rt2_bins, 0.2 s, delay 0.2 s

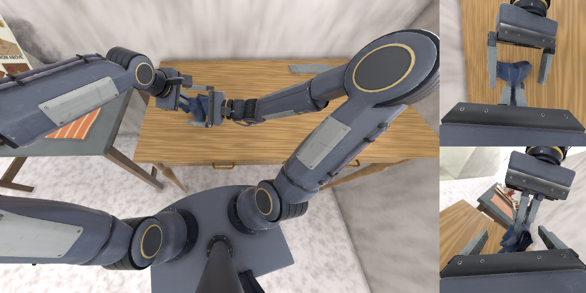R 435 -14 943, 45 89 -8, 58 -22 78, 110. L 448 -3 963, 38 -40 -83, -78 34 -52, 7. Base. Camera 35 -17 1344, 46 -12 -88, -26 -97 0

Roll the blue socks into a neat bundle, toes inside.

0 137 126 127 129 131 127 115 128 128 128 128 128 128 241 128 128 128
